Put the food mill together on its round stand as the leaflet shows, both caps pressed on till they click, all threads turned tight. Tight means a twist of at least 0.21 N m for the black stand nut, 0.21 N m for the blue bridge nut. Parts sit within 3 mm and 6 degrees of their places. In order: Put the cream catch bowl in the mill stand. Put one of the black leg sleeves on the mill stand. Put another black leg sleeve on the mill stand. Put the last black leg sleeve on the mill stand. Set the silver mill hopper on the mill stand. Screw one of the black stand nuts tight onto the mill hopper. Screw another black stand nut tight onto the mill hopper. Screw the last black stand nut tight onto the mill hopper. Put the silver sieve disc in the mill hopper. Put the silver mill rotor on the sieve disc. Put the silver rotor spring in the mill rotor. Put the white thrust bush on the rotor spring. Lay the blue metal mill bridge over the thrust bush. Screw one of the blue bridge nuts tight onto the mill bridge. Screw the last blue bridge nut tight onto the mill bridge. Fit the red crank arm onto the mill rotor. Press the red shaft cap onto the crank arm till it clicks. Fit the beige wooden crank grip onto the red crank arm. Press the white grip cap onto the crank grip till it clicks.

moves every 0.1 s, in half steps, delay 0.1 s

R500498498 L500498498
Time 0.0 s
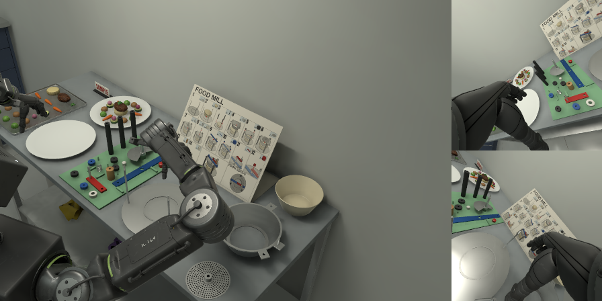C537 R472700492500600500536500593081t513490603i518589604m503590605r489590602l476588586e500659403 L361688525500600500464500407081t513510603i518411604m503410605r489410602l476412586e288658465

hold
Ri501500500r500491501l500498501
Rm501500500r500464495l502480506
Ri502500500m502500500r502446473l505455497
Rr502455456l506448474
Rl504465460
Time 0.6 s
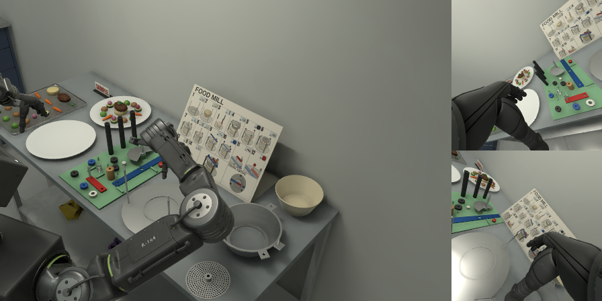C537 R472700492500600500536500593081t513490603i519589604m505590605r490544589l479556590e500659403 L361688525500600500464500407081t513510603i518411604m503410605r489410602l476412586e288658465

Rr501496480
Rl500499487
Rr500500498l501500498
R500496496r500501496l500501497 L500496496
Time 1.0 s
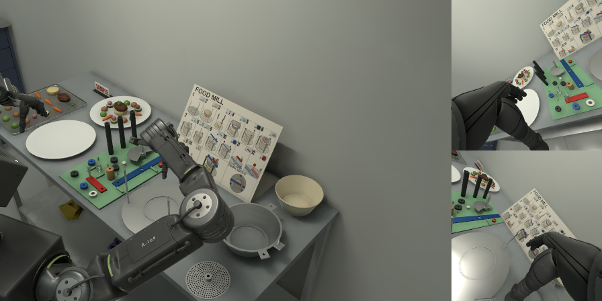C537 R472700492500600500536500593081t513489603i520589604m505590605r492533559l482532553e500659403 L361688525500600500464500407081t513510603i518411604m503410605r489410602l476412586e288658465

R500486496r500501497l500501497e500488502 L500486496e502486502
R500470498e500472502 L500470496e502470502
R500454498r500500499e500456502 L500454498e502454502
R500440498e498446502 L500440498e504444502
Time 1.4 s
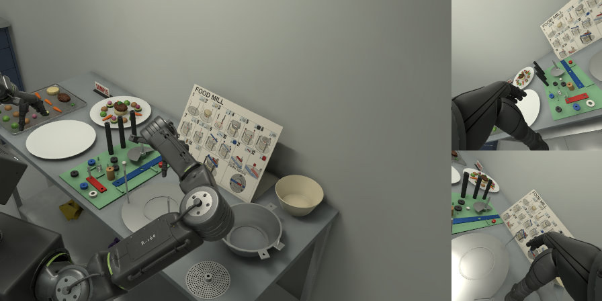C537 R472696492500600500536500593081t513489603i520589604m505590605r492534556l482533550e500656403 L361684525500600500464500407081t513510603i518411604m503410605r489410602l476412586e288654465

R500434496e498442502 L500432498e504442502
R500434498e498442502 L500434498e504442502
R500440498e498444502 L500440498e502444502
R500442498e498446502 L500444498e502444502
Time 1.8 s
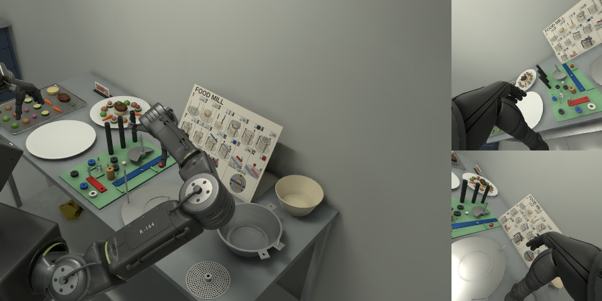C537 R472686492500600500536500593081t513489603i520589604m505590605r492534556l482533550e499646403 L361674525500600500464500407081t513510603i518411604m503410605r489410602l476412586e288645465

R500446498e500446502 L500446498e502446502
R500446496e500446502 L500446496e500446502
R500444496e500444502 L500444496e502444502
R500442496e500444502 L500442496e502442502
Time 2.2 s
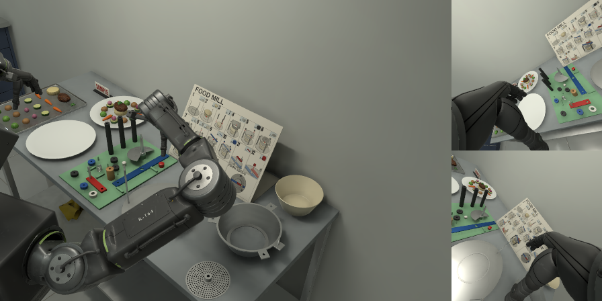C537 R472677492500600500536500593081t513489603i520589604m505590605r492534556l482533550e499638403 L361665525500600500464500407081t513510603i518411604m503410605r489410602l476412586e288636465

R500442498e500444502 L500442498e502442502
R500444498e500444502 L500442498e502442502
R500444498e500444502 L500444498e502444502
R500450498e500446502 L500450498e500446502
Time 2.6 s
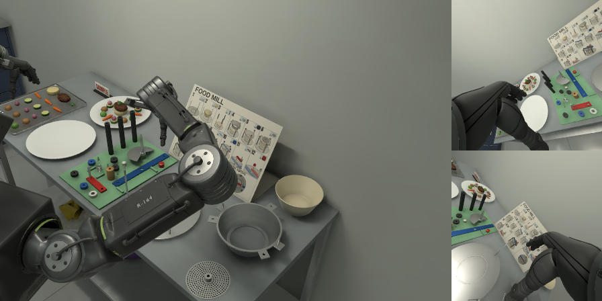C537 R472668492500600500536500593081t513489603i520589604m505590605r492534556l482533550e499628403 L361656525500600500464500407081t513510603i518411604m503410605r489410602l476412586e288627465

R500462496e500454502 L500462496e498454502
R500478496 L500476496e500470502
hold
R500496498
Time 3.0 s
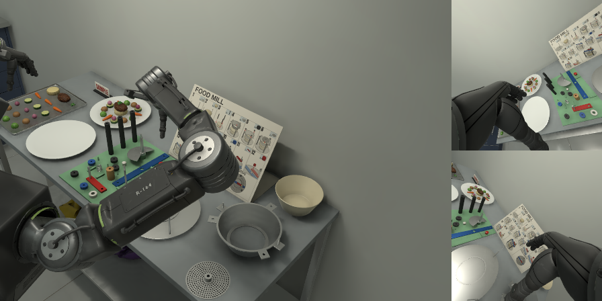C537 R472663492500600500536500593081t513489603i520589604m505590605r492534556l482533550e500623403 L361651525500600500464500407081t513510603i518411604m503410605r489410602l476412586e288621465

L500498498
hold
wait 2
B503499496
B510495484
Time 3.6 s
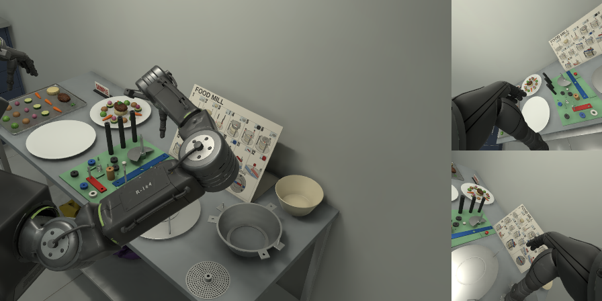C537 R472663492500600500536500593081t513489603i520589604m505590605r492534556l482533550e500623403 L361651525500600500464500407081t513510603i518411604m503410605r489410602l476412586e289621466

B520490467
B530485451
B538481439
B542479433
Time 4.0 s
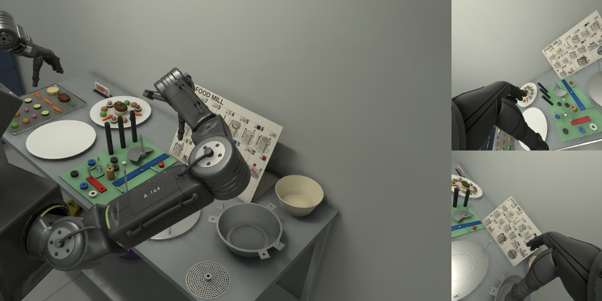C537 R494663488500600500548500588081t513489603i520589604m505590605r492534556l482533550e511623396 L389651535500600500452500412081t513510603i518411604m503410605r489410602l476412586e310621486

B542478432
B538480437
B532483447
B524488461
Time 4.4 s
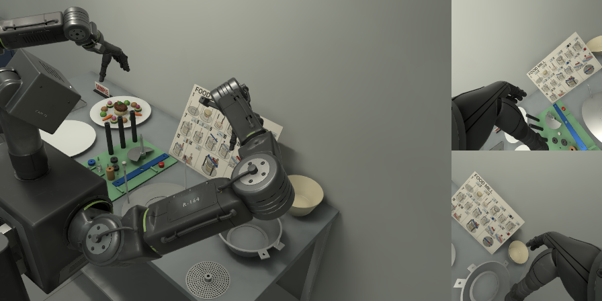C537 R527664477499600500563501578081t513489603i520589604m505590605r492534556l482533550e525622383 L432651543499600500437499422081t513510603i518411604m503410605r489410602l476412586e343621508

B513493478
hold
hold
hold
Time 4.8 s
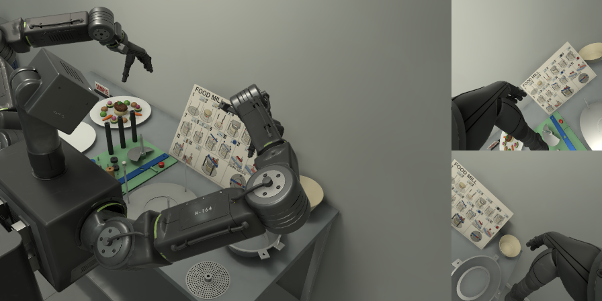C537 R533663473500600500566500575081t513489603i520589604m505590605r492534556l482533550e527622380 L440651542500600500434500425081t513510603i518411604m503410605r489410602l476412586e350621512

hold
hold
hold
hold
